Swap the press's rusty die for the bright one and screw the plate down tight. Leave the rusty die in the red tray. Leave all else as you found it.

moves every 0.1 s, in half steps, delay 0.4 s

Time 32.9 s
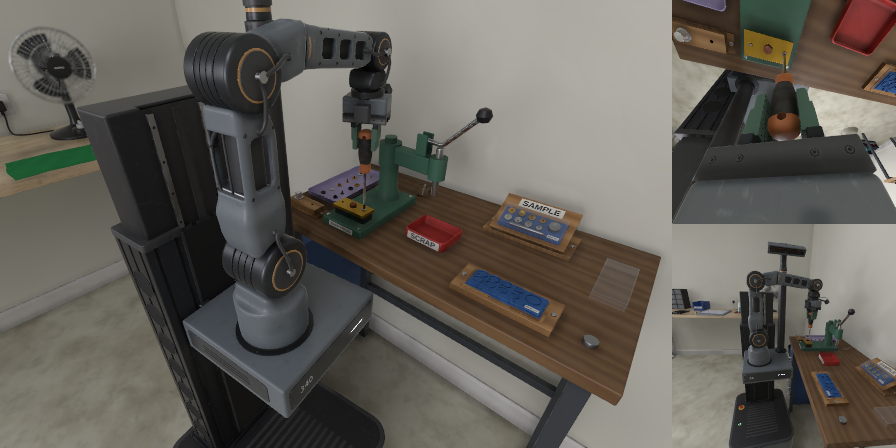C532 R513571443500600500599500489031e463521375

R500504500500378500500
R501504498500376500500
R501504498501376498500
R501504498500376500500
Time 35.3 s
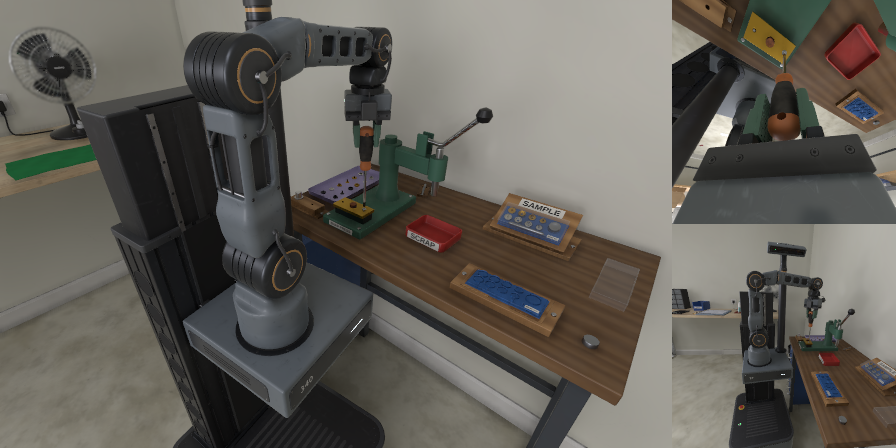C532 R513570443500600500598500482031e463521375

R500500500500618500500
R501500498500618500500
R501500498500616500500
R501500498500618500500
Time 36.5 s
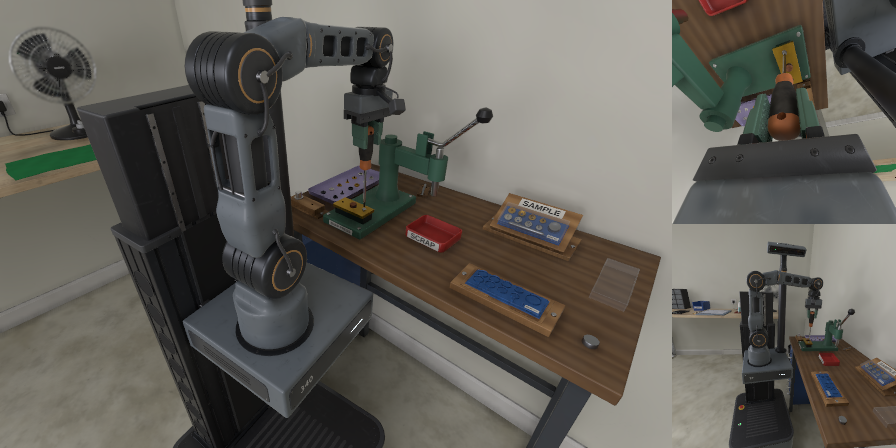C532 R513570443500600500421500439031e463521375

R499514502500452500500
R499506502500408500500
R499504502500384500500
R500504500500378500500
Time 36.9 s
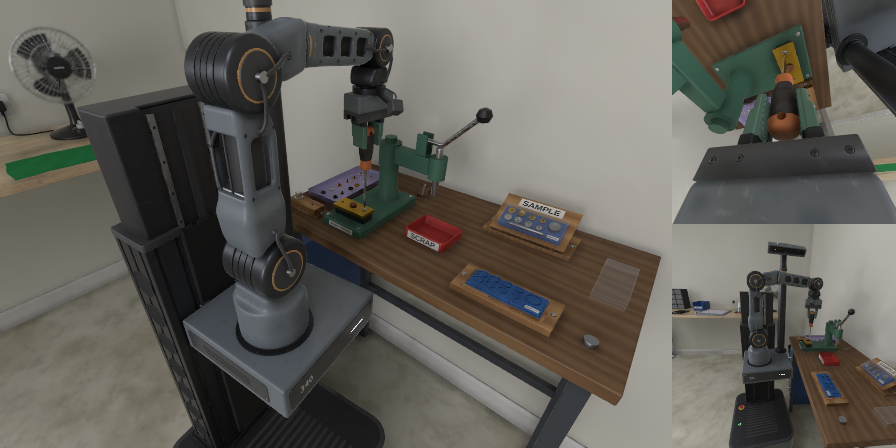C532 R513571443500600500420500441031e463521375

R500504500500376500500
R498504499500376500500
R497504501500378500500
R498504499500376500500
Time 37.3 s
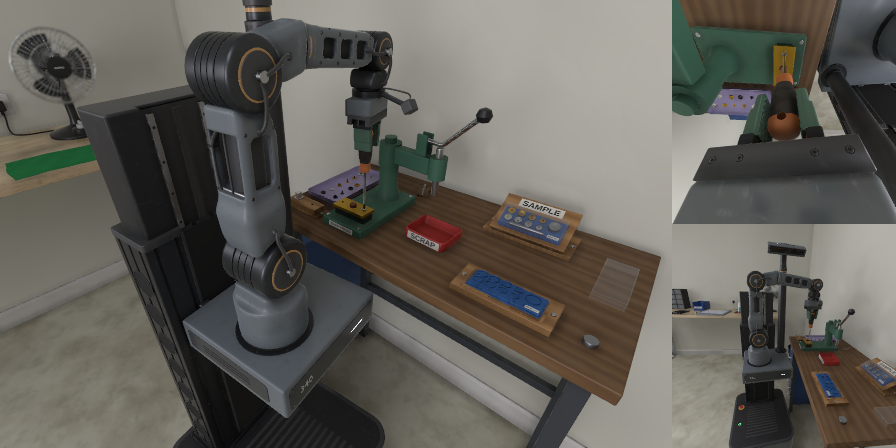C532 R513571443500600500461500408031e463521375

R500504500500378500500
R498504499500376500500
R498504499500378500500
R498504499500376500500
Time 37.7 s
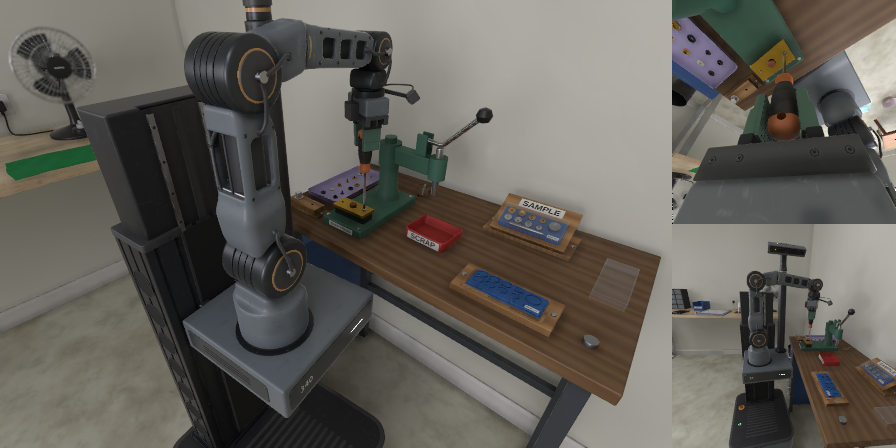C532 R513571443500600500555500417031e463521375

R498504499500376500500
R498504499500374500500
R501504498500376500500
R501504498500378500500
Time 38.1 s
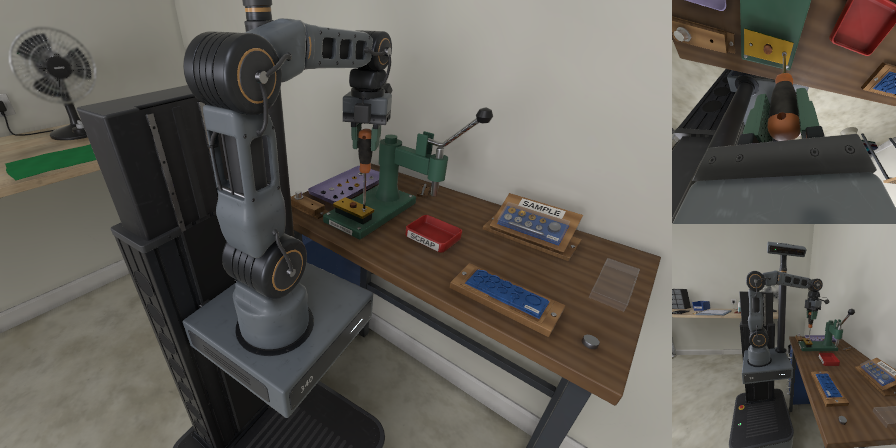C532 R513571443500600500599500488031e463521375

R501504498500376500500
R501504498500378500500
R501504498500376500500
R500504500500378500500
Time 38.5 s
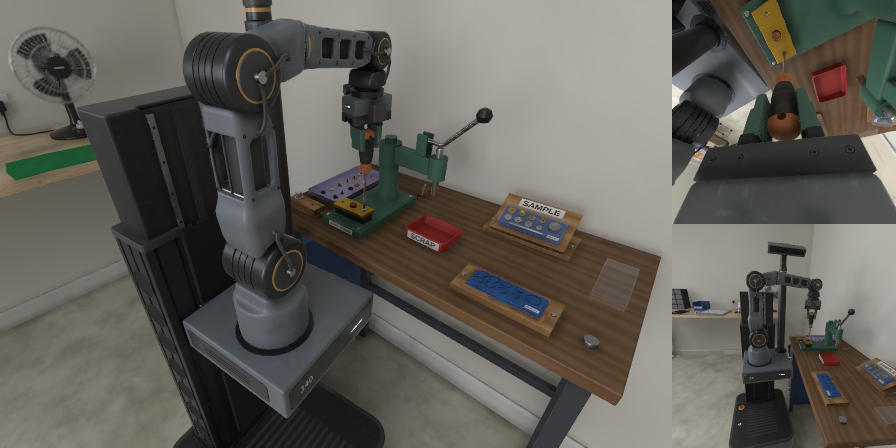C532 R513571443500600500572500570031e463521375

R500504500501376498500
R500504500500388500500
R500498500500444500500
R500492500500510500500
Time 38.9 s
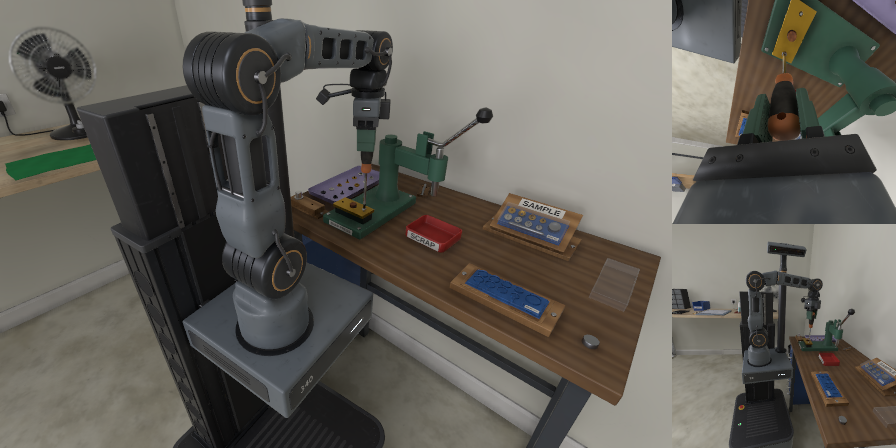C532 R513571442500600500493500600031e463521375

R500490500500568500500
R500492500500600500500
R500496500500612500500
R498498499500616500500
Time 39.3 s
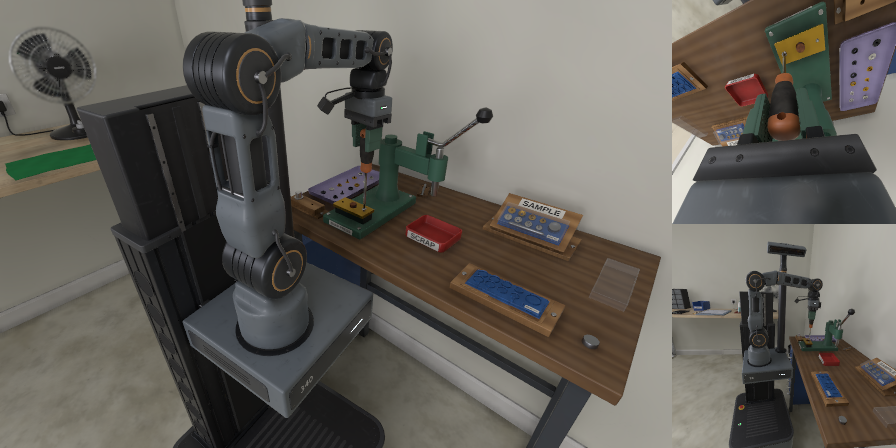C532 R513571443500600500441500581031e463521375

R497498501499616502500
R499500502499618502500
R499500502500620500500
R500500500500618500500
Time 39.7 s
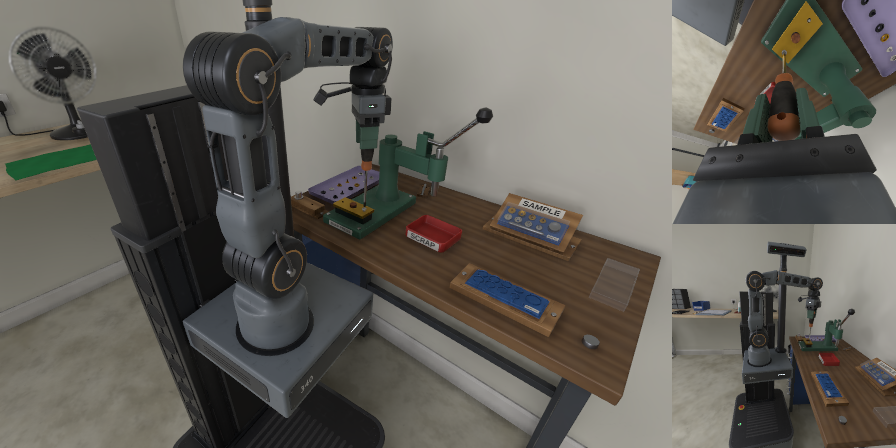C532 R513570442500600500507500600031e463521375

R500498500500618500500
R500500500499616502500
R499500502500616500500
R499500502500616500500
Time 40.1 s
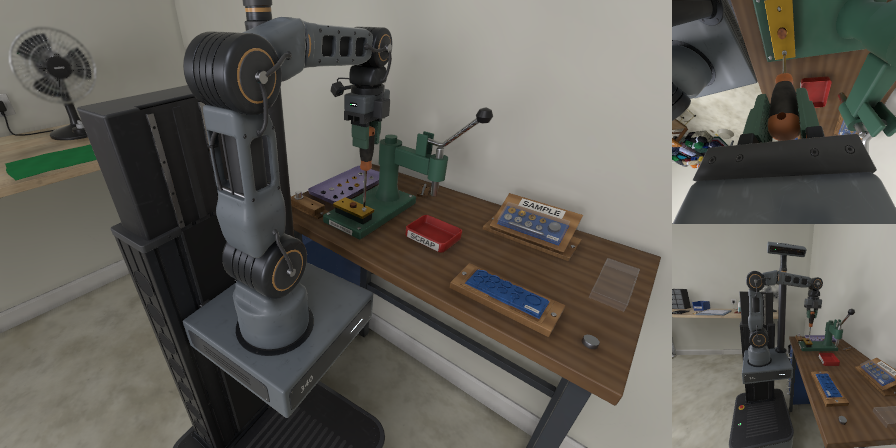C532 R513570443500600500580500561031e463521375

R502498501500618500500
R502498501500618500500
R502500501500618500500
R500500500502618501500
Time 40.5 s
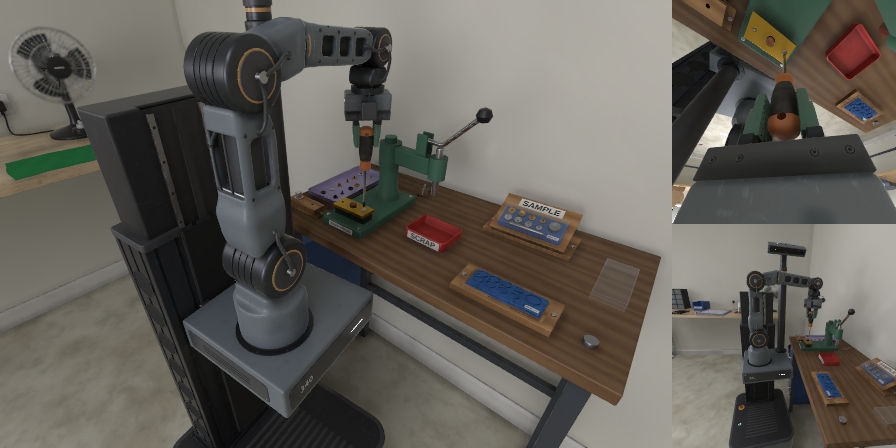C532 R513570443500600500598500481031e463521375

R501500498502618501500
R501498498499620502500
R501500498499618502500
R501500498500616500500
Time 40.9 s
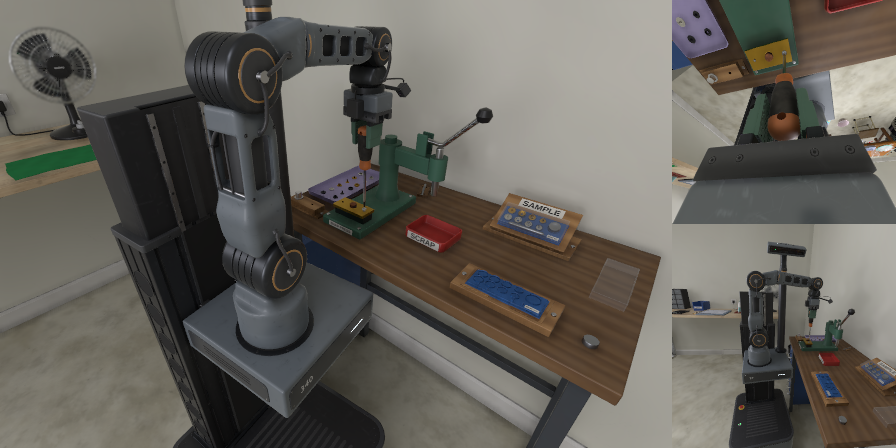C532 R513570443500600500552500414031e463521375

R501500498500616500500
R500498500500608500500
R500500500500572500500
hold
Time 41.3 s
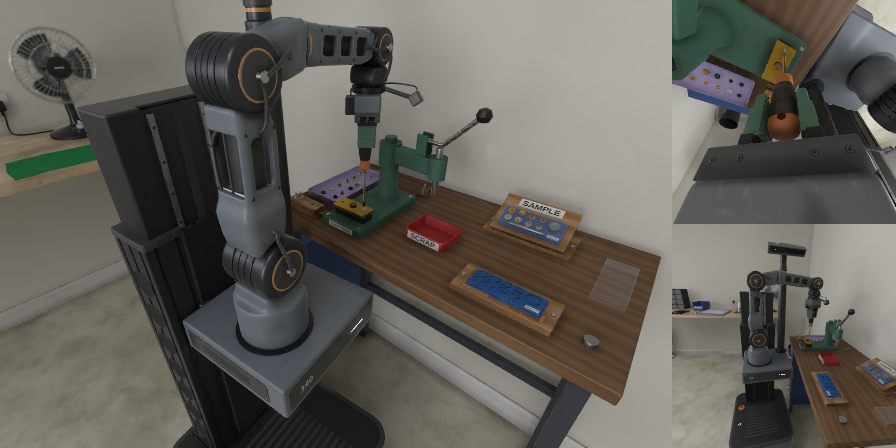C532 R513570443500600500480500402031e463521375

hold
R500498500500500500500
hold
R500500500
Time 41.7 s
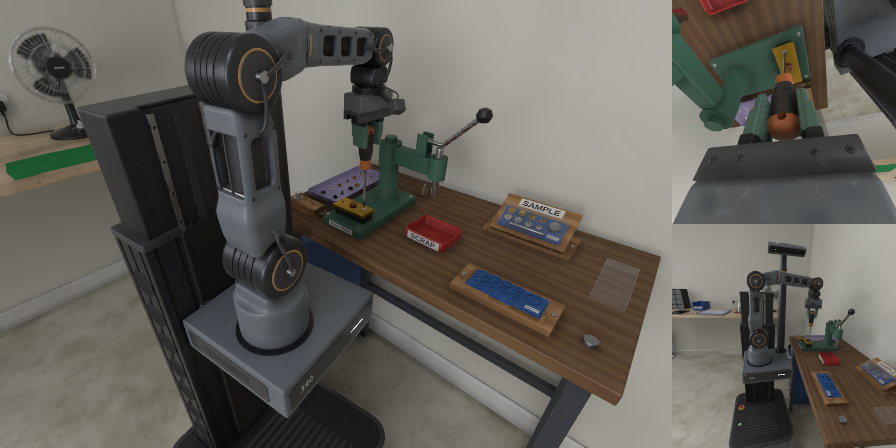C532 R513570443500600500419500441031e463521375

R500508500
R500516500500492500500
R500512500500452500500
R500504500500410500500
R500504500500386500500
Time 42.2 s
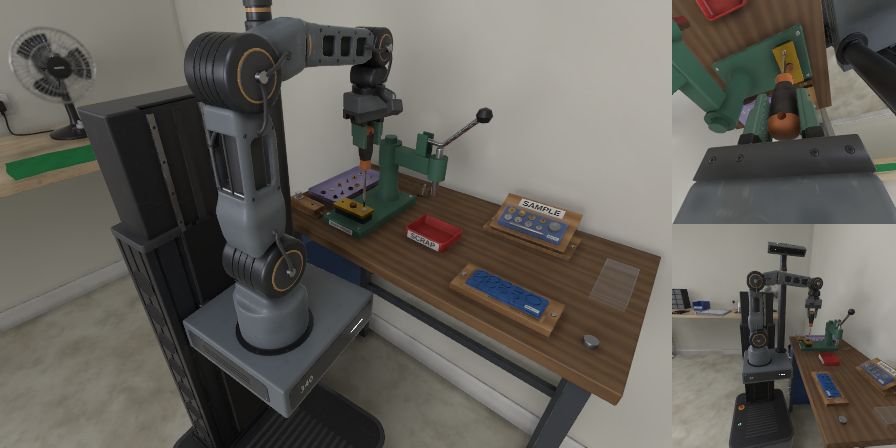C532 R513570443500600500419500441031e463521375

R499504502500382500500
R499504502500380500500
R499504502500380500500
R500504500500378500500
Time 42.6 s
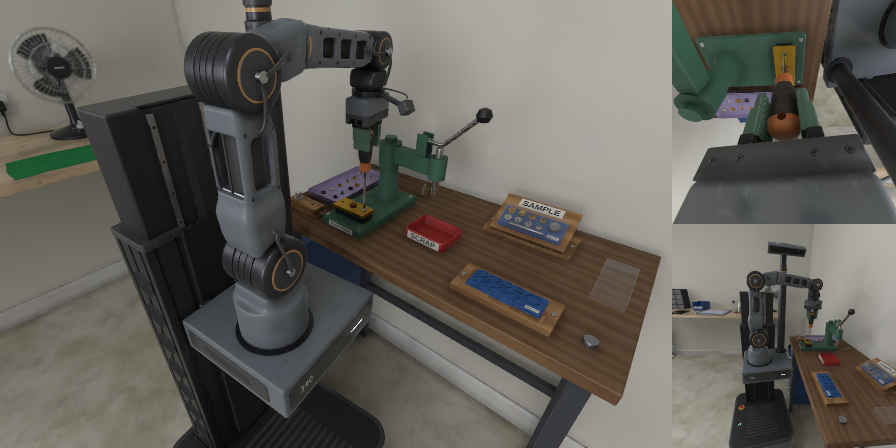C532 R513571443500600500460500408031e463521375

R498504499500380500500
R498504499500382500500
R498504499500380500500
R498506499500380500500
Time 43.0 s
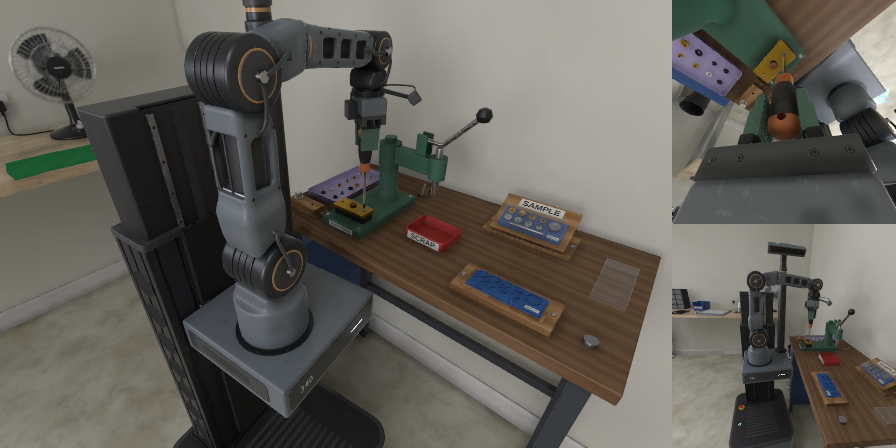C532 R513571443500600500543500410031e463521375

R500506500500380500500
R500506500500380500500
R500506500500380500500
R499506497500380500500
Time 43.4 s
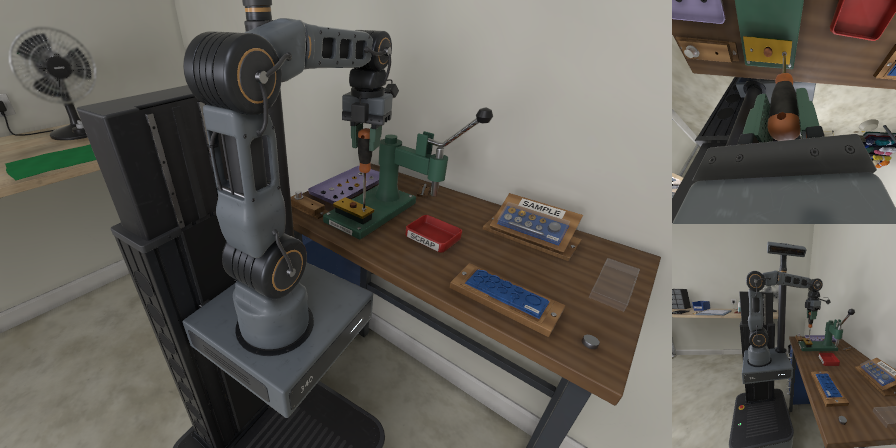C532 R513571443500600500596500472031e463521375

R499506497500380500500
R501506498500378500500
R501506498499384497500
R502506501494418486500
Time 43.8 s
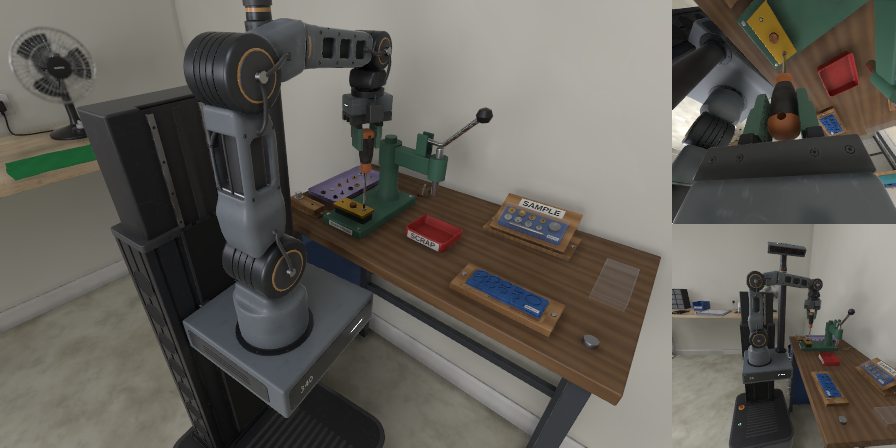C532 R513571443500600500584500554031e463521375

R502506501492454471500
R506508501491472452500
R510508498493476440500
R512508499494476434500
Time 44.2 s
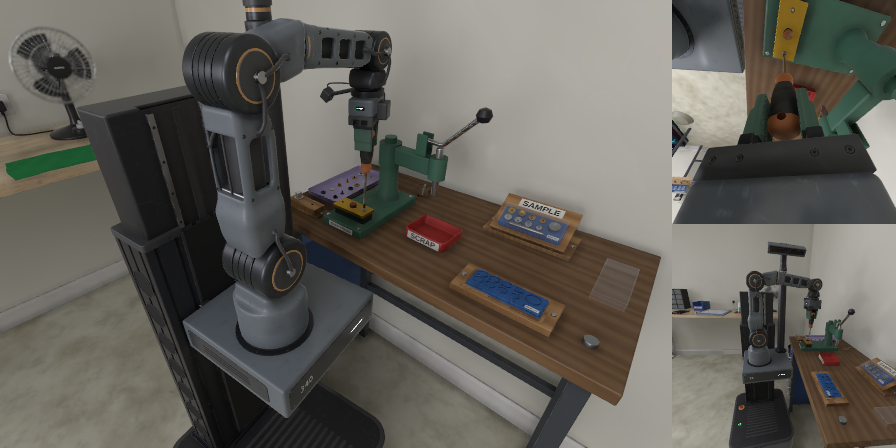C532 R513571443502600500525500597031e462521374

R509506500495478435500
R506506501497484453500
hold
hold
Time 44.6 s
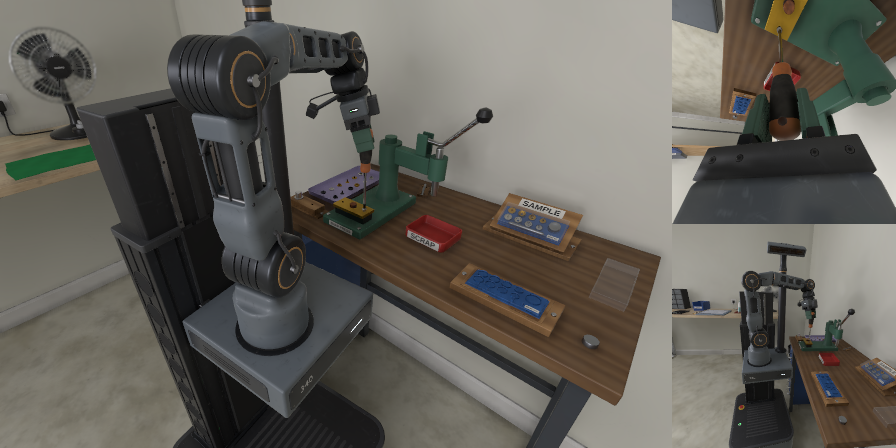C532 R514571443539592498506499600032e460521367

hold
R504500500
R504492500
R504478500
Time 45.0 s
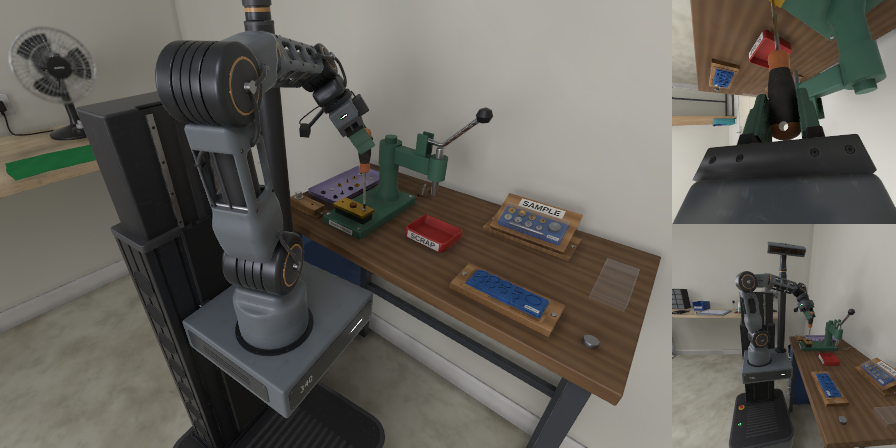C532 R514571443556583501499500600031e459522363

R505468494501502498500
R509474473502508514500
R520486447501518532500
R534512421504528549500
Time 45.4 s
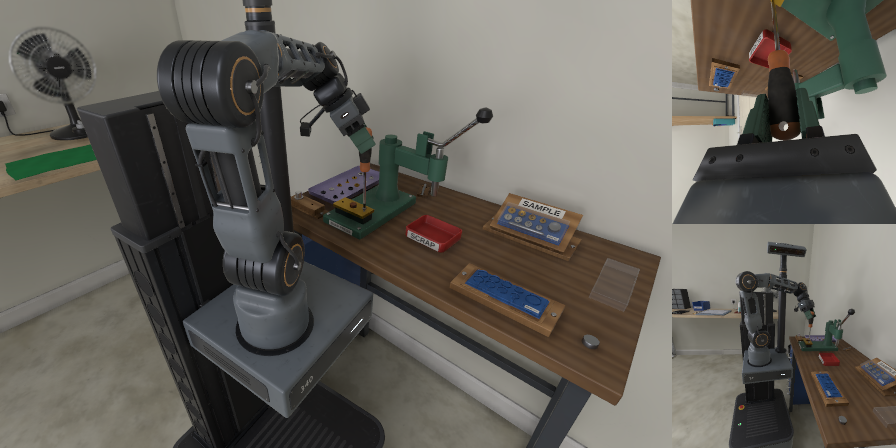C532 R514569443556583500499500600031e459522363

R543534407507534560500
R549554404512540565500
R552564412515540559500
R553574419516540556500
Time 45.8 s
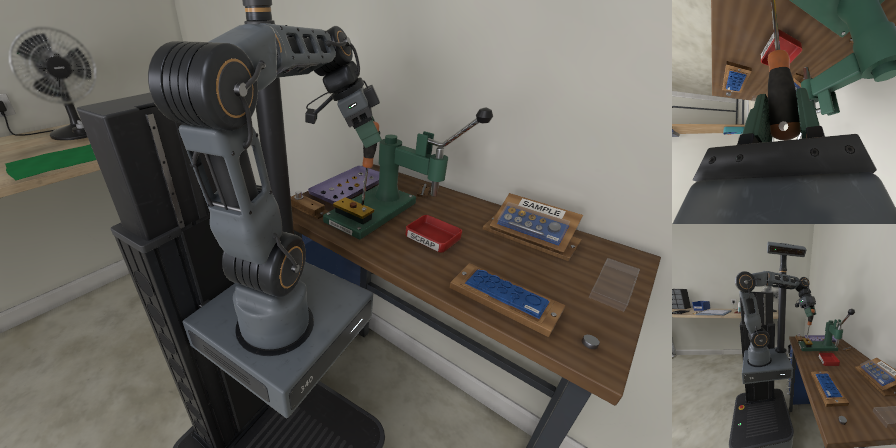C532 R518567433538592496511500599031e456522363

R554580426519538550500
R548582441519534541500
R539578455516528531500
R522558475510516516500
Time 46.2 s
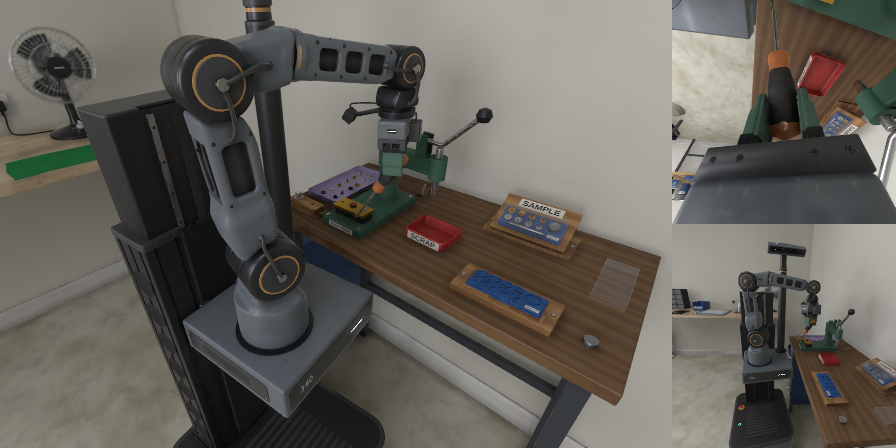C532 R528579415494600503538500592031e458521373

R507540490
R501520498500502500500
hold
hold
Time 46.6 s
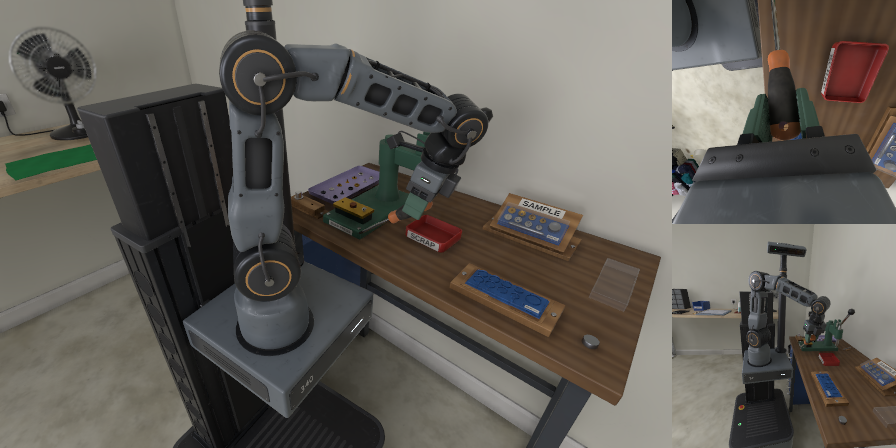C532 R536593406473595517555500583031e470521378

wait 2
R499514497501500503500
R502530496503500504500
R509538491
R515538488
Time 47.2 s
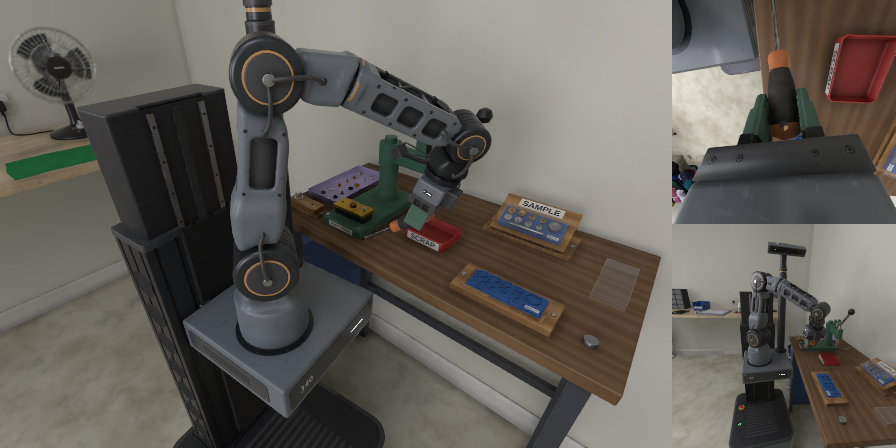C532 R537597405473595518556500583031e473521378

R519542485
R522550484
R518554487
R515552488
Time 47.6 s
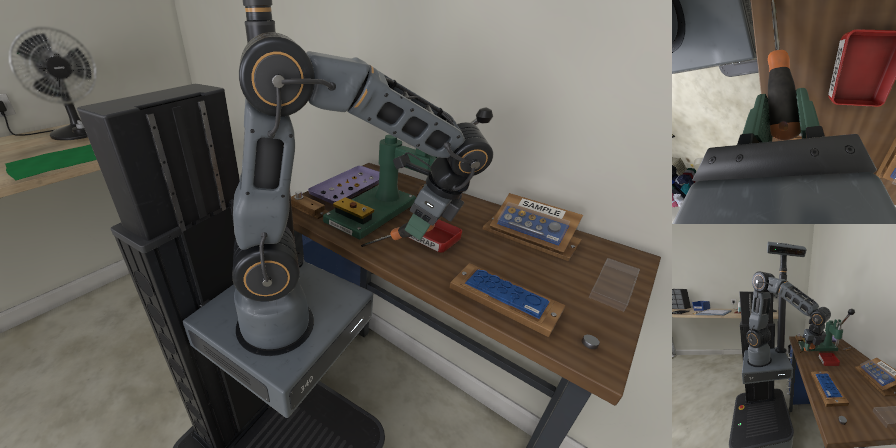C532 R538603404471593520556500583032e478522379

R512550490
R510546494
R507538495
R505534496
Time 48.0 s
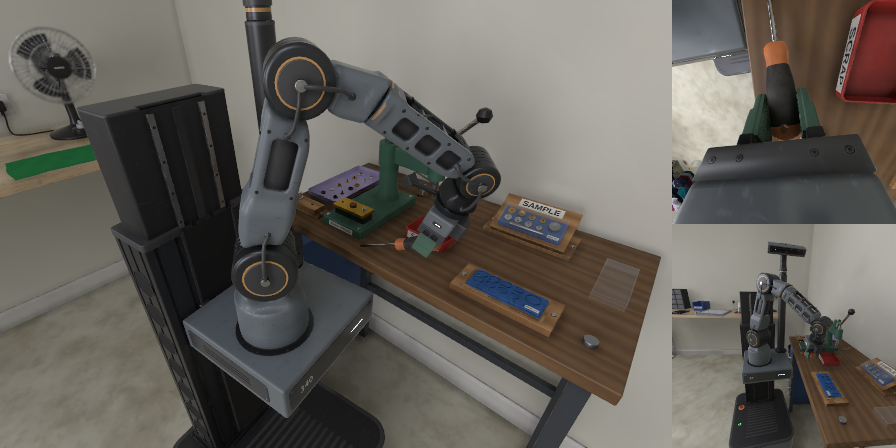C532 R542612401471594520556500583032e484523380

R504526497
R501518498
hold
R500506500
